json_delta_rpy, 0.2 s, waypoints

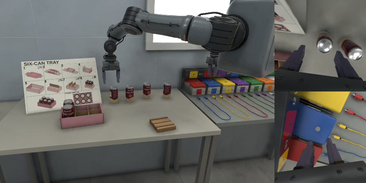R 339 -343 149, 0 0 -100, -100 -2 0, 32. L 642 297 148, 0 0 -100, -39 -92 0, 73. Base. Camera -292 895 511, 70 -61 -36, -65 -76 2

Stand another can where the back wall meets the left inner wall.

{"right": {"position": {"x": 0.0, "y": 0.5, "z": -0.1}}, "left": {"position": {"x": -1.9, "y": -13.8, "z": -8.0}, "rotation": {"roll": -0.1, "pitch": 0.0, "yaw": 0.0}, "grip": 0.83}, "base": {"forward": 0.0, "left": 0.2, "turn_left": 0.0}}
